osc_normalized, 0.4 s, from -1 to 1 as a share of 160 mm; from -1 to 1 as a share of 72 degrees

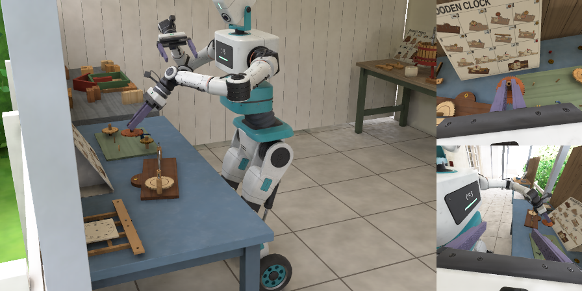R 305 -124 335, -1 91 -41, 100 -1 -5, 128. L 617 201 147, 71 -1 -70, -1 -100 0, 13. Base. Camera 962 2071 784, -33 -87 -36, -93 36 -1

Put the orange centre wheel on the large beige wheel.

[0.000, 0.000, 0.000, 0.000, 0.000, 0.000, -1.00, -0.120, 0.579, 0.103, 0.005, 0.003, 0.059, 1.00, 0.000, 0.000, 0.000]
